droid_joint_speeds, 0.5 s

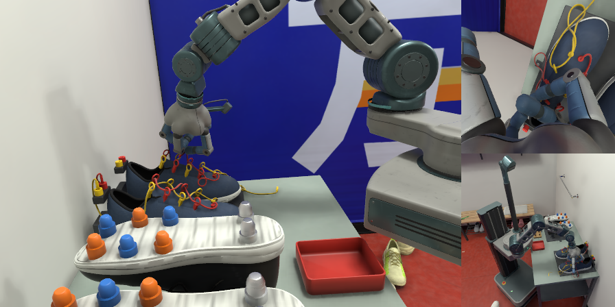R joints 16 -66 37 92 25 36 -83, 616 246 122, 39 -7 -92, -39 89 -23, 83, tips 0 -126 136, 7 0 132, 0 -24 98, -8 0 132. Torso joints 572. Base. Camera -122 708 433, 72 -60 -34, -66 -75 -7

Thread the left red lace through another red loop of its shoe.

[0.01, -0.02, -0.01, 0.03, 0.00, -0.02, 0.02, 0.48, 0.000, 0.000, 0.000, 0.000, 0.000, 0.000, 0.000, 0.000, 0.000, 0.000, 0.000, 0.000, 0.000, 0.000, 0.000, 0.000]
